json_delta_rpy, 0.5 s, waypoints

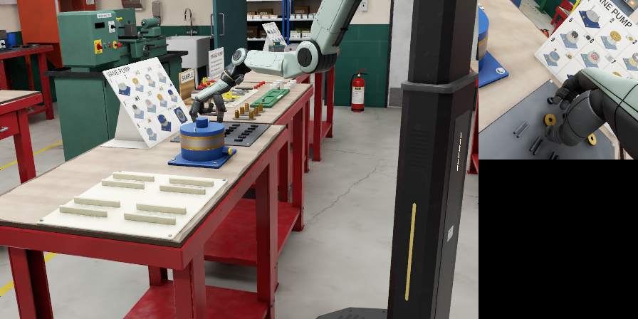R 695 -33 50, 4 4 -100, 82 57 5, 45, tips 19 24 149, 31 88 150, 8 88 150, -13 49 80. Base. Camera -507 1352 490, 58 -76 -30, -80 -60 -2

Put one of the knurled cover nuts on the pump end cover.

{"arm": {"position": {"x": 0.6, "y": -1.2, "z": -6.5}, "rotation": {"roll": -0.4, "pitch": -0.3, "yaw": 0.0}, "thumb": {"thumb_x": 0.1, "thumb_y": 0.1, "thumb_z": 0.0}, "index": {"index_x": 0.0, "index_y": 0.5, "index_z": 0.1}, "middle": {"middle_x": 0.2, "middle_y": 0.6, "middle_z": 0.1}, "ring": {"ring_x": 0.0, "ring_y": 0.0, "ring_z": -0.4}}}
